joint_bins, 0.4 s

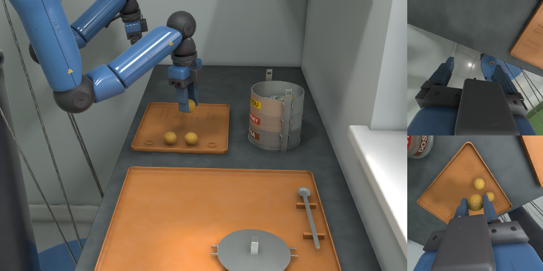R joints -26 6 113 0 -114 66, 432 -46 944, 8 4 -100, -64 -76 -8, 35. L joints 32 -15 139 0 -113 -32, 303 356 967, 15 9 -99, 1 -100 -9, 94. Torso joints 740. Base. Camera 308 -1314 1494, 12 88 -45, 99 -13 0

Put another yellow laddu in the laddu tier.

146 167 107 128 127 110 91 128 128 128 128 128 128 255 128 128 128 128
